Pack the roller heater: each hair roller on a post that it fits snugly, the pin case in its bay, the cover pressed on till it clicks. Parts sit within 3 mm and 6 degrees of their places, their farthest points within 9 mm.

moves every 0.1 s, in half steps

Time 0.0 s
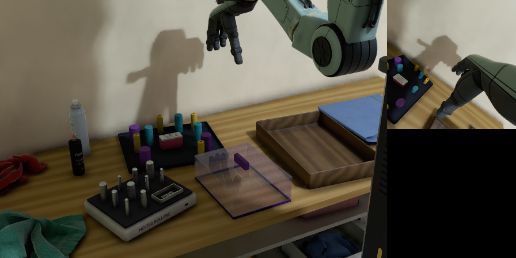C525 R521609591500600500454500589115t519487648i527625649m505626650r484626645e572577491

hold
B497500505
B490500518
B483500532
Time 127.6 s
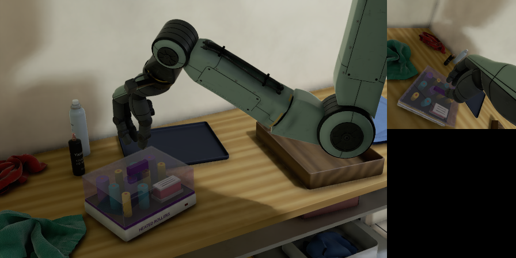C525 R470624500500600501434499575022t519536649i530576650m508577650r486550570e569606468

R549434485t501489500i500511500m500511500r500498508
R563452480t501489500i500511500m500511500r500499505
R561474480t500492500m500507500r500500503
R547490485r500500502
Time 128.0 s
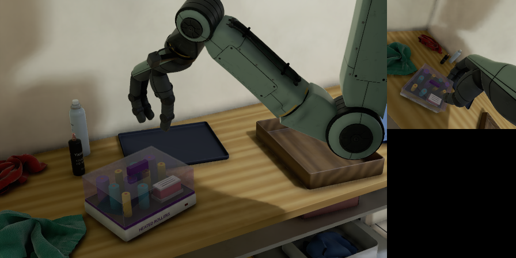C525 R482613496499600501434499575047t520524648i530590650m508590650r487548578e574607467

R524500493
R506502498
hold
hold
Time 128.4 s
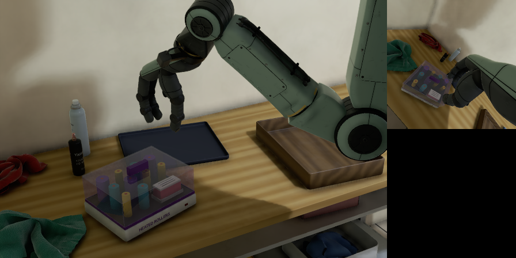C525 R485613495500600501434500575050t519522648i531591650m508591650r487548580e576607467

hold
hold
hold
hold
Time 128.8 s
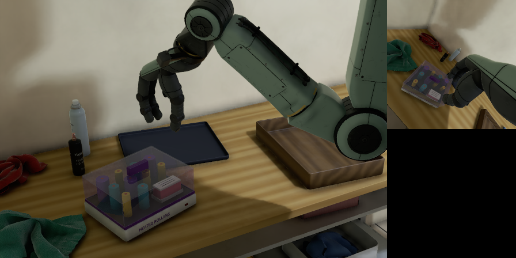C525 R485613495500600501434500575050t519522648i531591650m508591650r487548580e576607467

hold
hold
hold
hold
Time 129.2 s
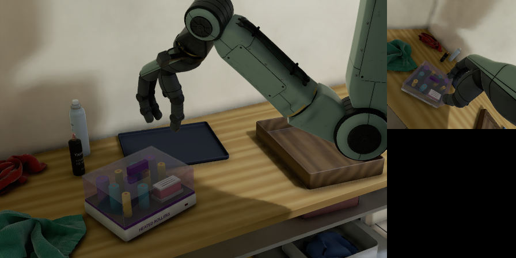C525 R485613495500600501434500575050t519522648i531591650m508591650r487548580e576607467

done
